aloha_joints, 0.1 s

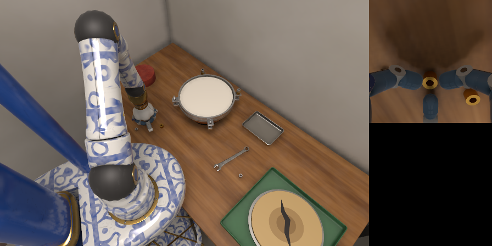R joints -74 46 -1 120 4 14 97, 163 364 775, -1 -1 -100, 90 -45 -1, 22, tips 0 -19 133, 17 10 133, -17 10 133. Torso joints 567. Base. Camera 191 -252 1642, 13 54 -83, 94 -33 -7
[-1.298, 0.809, -0.011, 2.096, 0.066, 0.245, 1.689, 0.16, 0.000, -0.019, 0.133, 0.017, 0.010, 0.133, -0.017, 0.010, 0.133, 0.567, 0.000, 0.000, 0.000]

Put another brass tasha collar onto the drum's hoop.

[-1.297, 0.839, -0.009, 2.087, 0.069, 0.223, 1.687, 0.09, 0.000, -0.015, 0.133, 0.012, 0.007, 0.133, -0.013, 0.007, 0.133, 0.567, 0.000, 0.000, 0.000]
